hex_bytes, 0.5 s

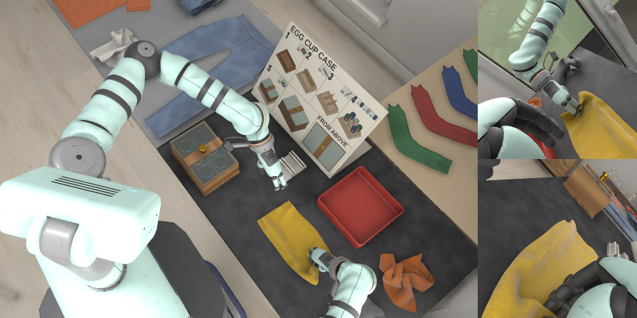R 220 1214 243, -2 100 3, -59 -3 80, 1, tips 13 34 103, 18 46 104, 3 48 104. L 80 1027 433, 2 100 -3, -62 4 78, 50, tips 13 -9 105, 18 -71 105, 3 -71 105. Base. Camera 1228, 0 90 43, 100 0 0

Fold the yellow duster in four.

7EA8855C2800800800FFF8048117F98008008008008008007FA7FE803800800800616800800800800800800800800800800800800
